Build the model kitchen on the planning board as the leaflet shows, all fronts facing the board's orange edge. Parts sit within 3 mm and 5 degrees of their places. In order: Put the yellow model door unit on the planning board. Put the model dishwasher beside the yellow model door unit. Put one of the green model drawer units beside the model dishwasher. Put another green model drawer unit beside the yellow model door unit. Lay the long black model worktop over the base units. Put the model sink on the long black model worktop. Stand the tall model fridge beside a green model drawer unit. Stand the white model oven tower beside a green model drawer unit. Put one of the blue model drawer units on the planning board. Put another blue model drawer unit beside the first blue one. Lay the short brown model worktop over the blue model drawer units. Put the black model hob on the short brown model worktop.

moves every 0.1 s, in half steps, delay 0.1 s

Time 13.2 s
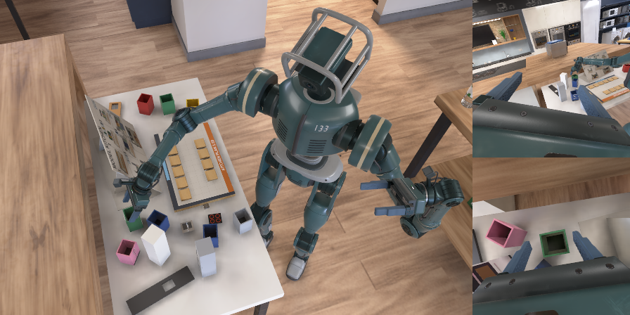C554 R404824427454586479461501592082e454789509 L592729383400507495499543590110e657798400

R500396500
R500392500
R500392500
R498390501e479450480
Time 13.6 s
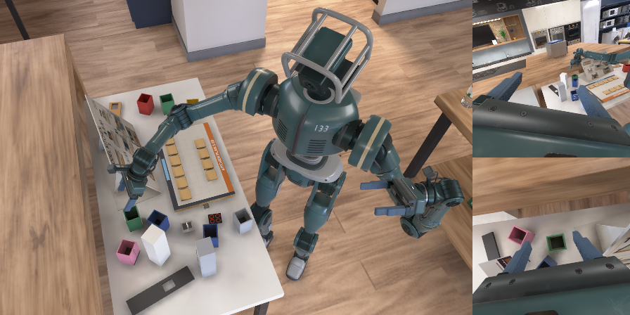C554 R404804428454586479461501592082e451783506 L592729383400507495499543590110e657798400

R497394499e476438485
R498414501e480444490
R500436500e488462489
R500466500
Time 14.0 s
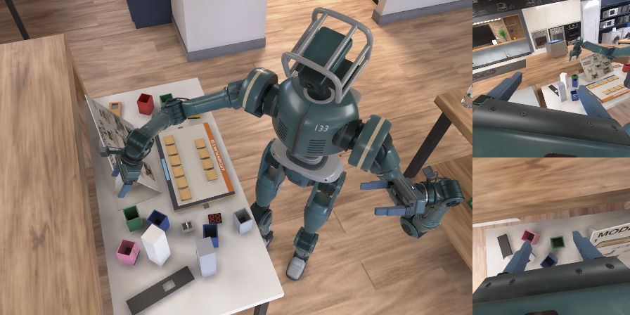C554 R404781428454586479461501592082e446770502 L592729383400507495499543590110e658798400

hold
hold
hold
hold
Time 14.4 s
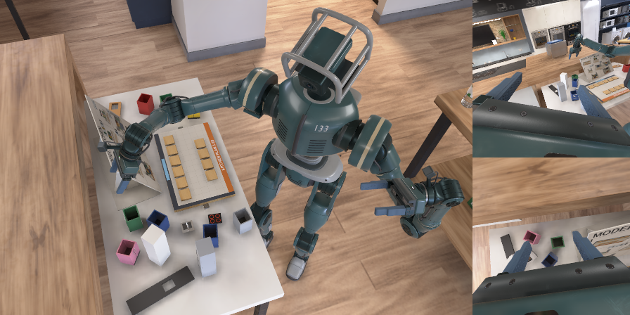C554 R404778428454586480461501592082e446770502 L592729383400507495499543590110e658798400

B500499497
B501498489
B502496476
B502494463
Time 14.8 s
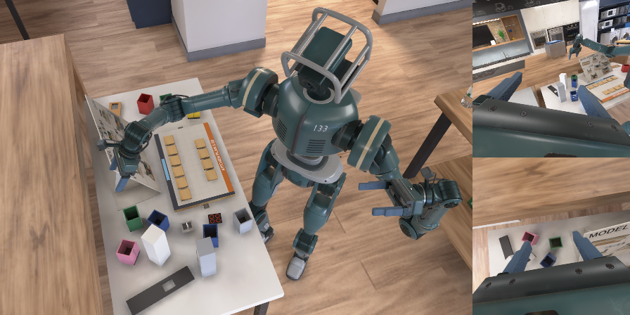C554 R401778434453586481464501593082e445770506 L588729382400507499502543590110e654798398

B503492452
B504490443
B504489435
B504488428
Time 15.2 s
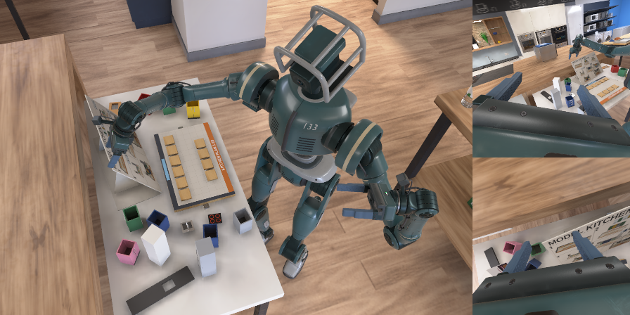C554 R391778464451586489480501598082e446770528 L567729382401507515517543589110e634798387

B505487423
B505486423
B505486423
B505487426
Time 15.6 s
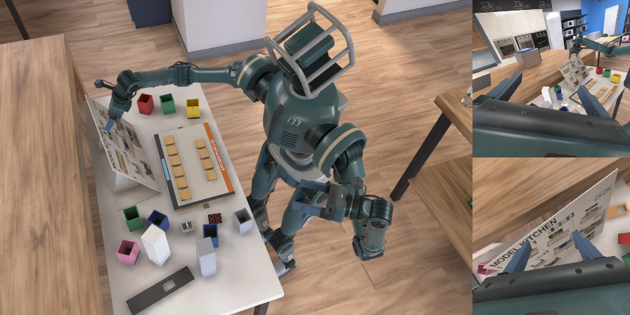C554 R385778503450586499500501600082e451770551 L541729388406507535534543584110e612798380

B504489430
B504490437
B503491445
B503492456
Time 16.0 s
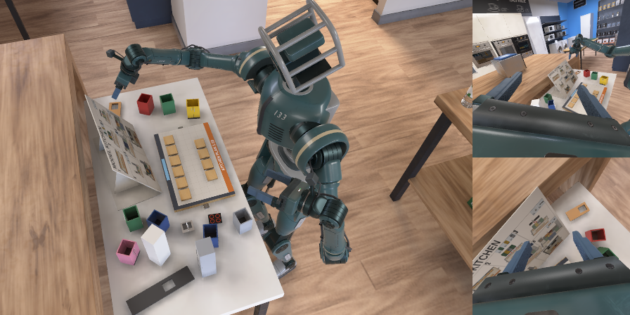C554 R388778546451586510522501598082e465770582 L514729399416507554552543574110e578798376

B502494467
B502496479
hold
hold
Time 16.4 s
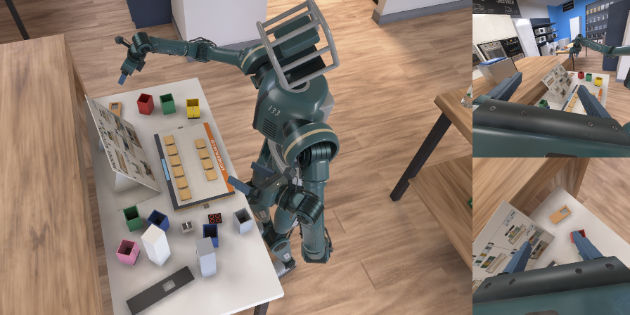C554 R390778560451586513529501596082e470770590 L506729404420507560557543570110e568798376

hold
hold
hold
hold
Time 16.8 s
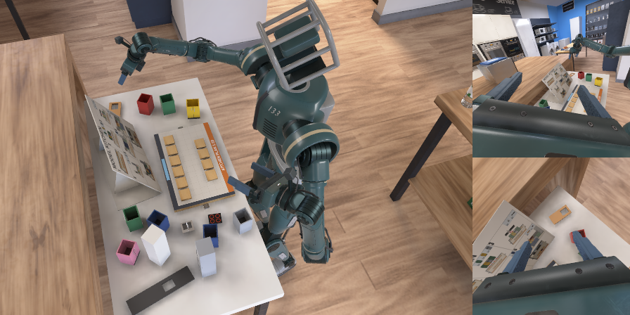C554 R390778559451586514528501596082e470770589 L507729404420507560557543571110e569798376

hold
hold
Re497520484
Re491538467
Re491544459
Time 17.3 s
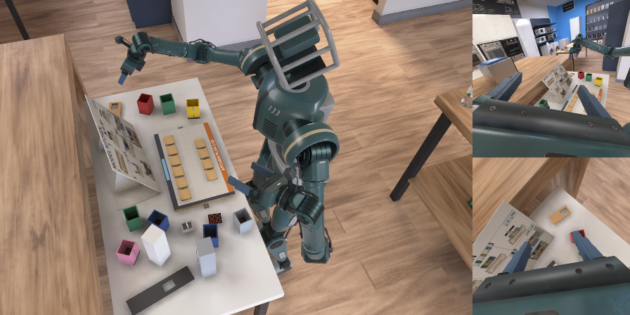C554 R390778559451586513528501596082e469774586 L507729404420507560557543571110e568798376

Re492542454
Re492540450
R501502502e491538446
Re492534444
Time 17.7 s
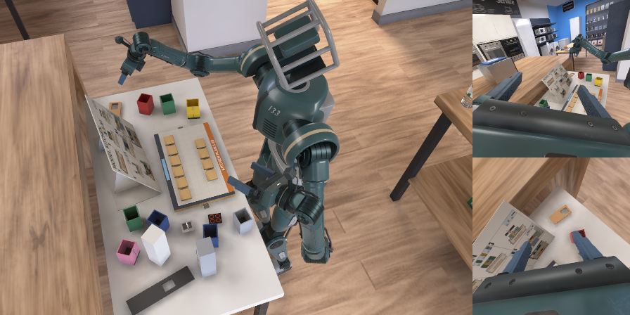C554 R390778559451586513528501596082e467782576 L507729404420507560557543571110e568798376

Re494528447
hold
hold
hold
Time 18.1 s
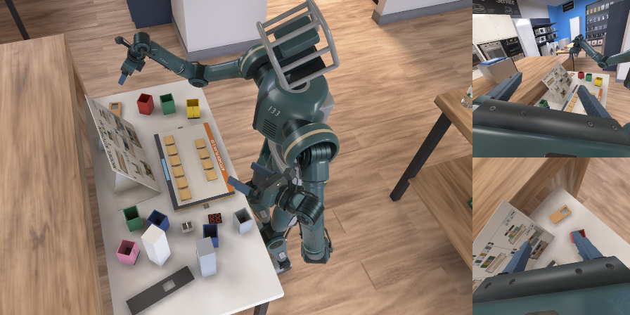C554 R390778559451586513528501596082e466786569 L507729404420507560557543571110e568798376

R521514508501498504494e521516527
R547530514502494508500e547530562
R565544519503490510500e572532592
R574552520501488510500e589522608
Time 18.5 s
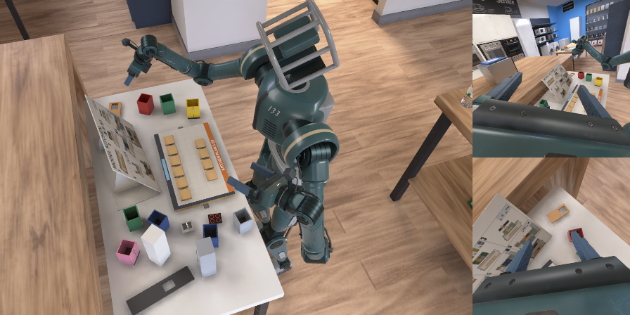C554 R397782561448584513525501597076e471789575 L507729404420507560557543570110e568798376

R578556521501488510500e604506614
R582556520501486510500e613500602
R582556520501486510500
R581556518503486510500
